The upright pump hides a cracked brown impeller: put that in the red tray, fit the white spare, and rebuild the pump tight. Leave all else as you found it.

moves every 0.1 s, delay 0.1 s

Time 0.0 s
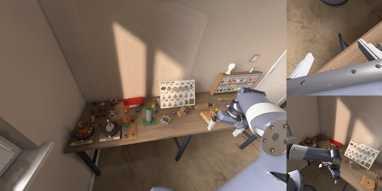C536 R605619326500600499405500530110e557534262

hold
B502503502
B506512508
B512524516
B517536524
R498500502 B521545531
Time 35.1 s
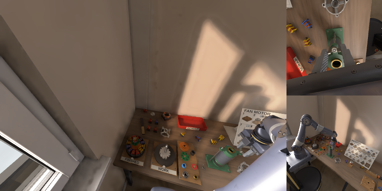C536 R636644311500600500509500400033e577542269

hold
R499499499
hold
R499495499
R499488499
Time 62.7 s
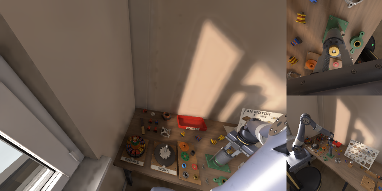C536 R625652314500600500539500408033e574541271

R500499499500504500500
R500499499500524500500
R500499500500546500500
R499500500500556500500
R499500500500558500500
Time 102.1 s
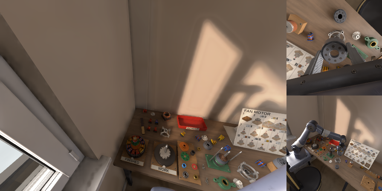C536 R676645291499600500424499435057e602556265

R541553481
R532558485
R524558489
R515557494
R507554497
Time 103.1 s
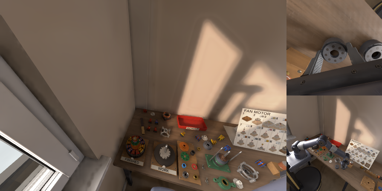C536 R693691283499600500424499435057e624586265

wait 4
R498499500
hold
hold
hold
R499499500500499500513
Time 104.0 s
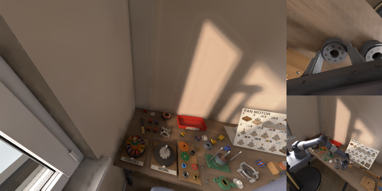C536 R693691283499600500424500435057e624586266

hold
hold
R499499500
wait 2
R499491500
R499481500
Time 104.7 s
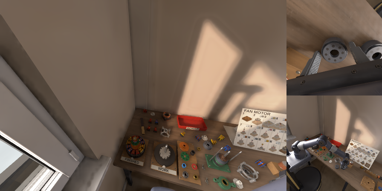C536 R693690284499600500425499434070e624585265

R499466500
R498454500500500500460
R494446502
R487445505
R475445510
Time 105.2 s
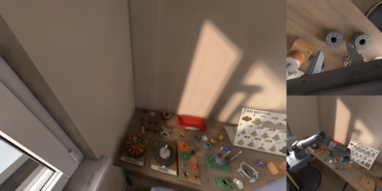C536 R690666285500600500425500434048e616571264

R463445516
R452450520500499500500
R447457523
R445472524
R445486524
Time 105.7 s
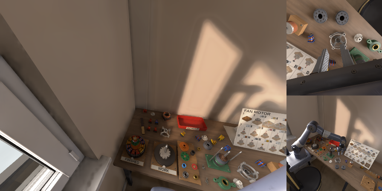C536 R666642296500600500425500433030e594550266

R445495524500499501500
R446498524
R446500524500499500500
R446500523
R453502520501499501500
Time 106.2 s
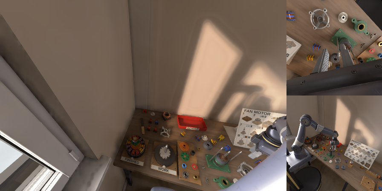C536 R637640309501600499426500432030e575540267

R462505517
R476517511
R488531505
R496543502
R499548501
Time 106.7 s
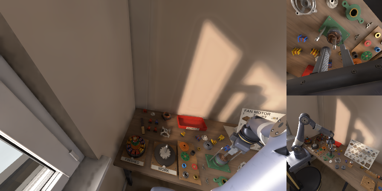C536 R625650314500600500427500432030e573540269

R500542500
R500529499
R500517499
R500509499500500499470
hold
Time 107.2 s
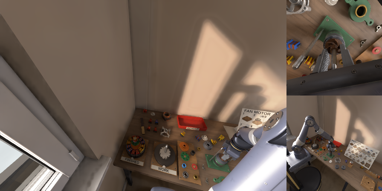C536 R625668314500600500427500432024e581546277

R500500500500500500500
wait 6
R500500499
hold
hold
R500491500
R500479500
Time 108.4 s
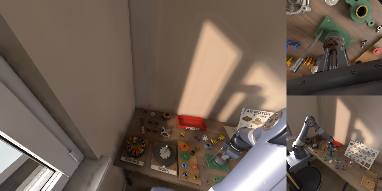C536 R625668314500600500427500432015e582546277

R500463499
R500452499
R500452499
R499461500
R499477504
